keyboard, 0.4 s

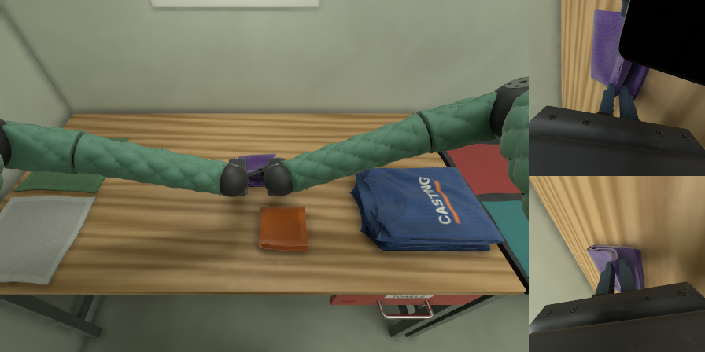R 28 654 582, -6 71 71, -2 71 -71, 11. L -72 655 582, 6 70 71, 3 71 -70, 11. Base. Head 0 48. Camera 1497, 0 75 66, 100 0 0

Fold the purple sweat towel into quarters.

R> f1 x5 L> f1 x5
